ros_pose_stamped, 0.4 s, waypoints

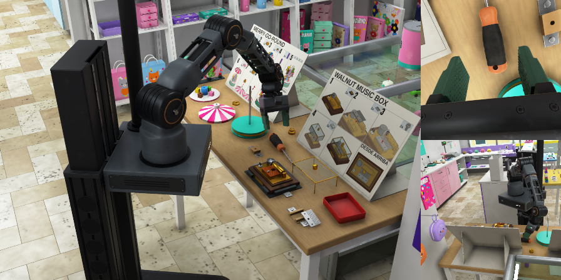R 395 365 79, 16 -37 -91, -92 -40 1, 65. Base. Camera 400 -1330 1027, -13 85 -51, 99 13 -3
pose: {position: {x: 0.3952, y: 0.3650, z: 0.0790}, orientation: {x: 0.819, y: -0.535, z: 0.172, w: 0.116}}
gripper: {position: 0.0650}
base: {forward: 0.0000, left: 0.0000, turn_left: 0.000}

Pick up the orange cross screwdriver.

pose: {position: {x: 0.3977, y: 0.3541, z: 0.0231}, orientation: {x: 0.814, y: -0.545, z: 0.168, w: 0.113}}
gripper: {position: 0.0509}
base: {forward: 0.0002, left: 0.0000, turn_left: 0.000}
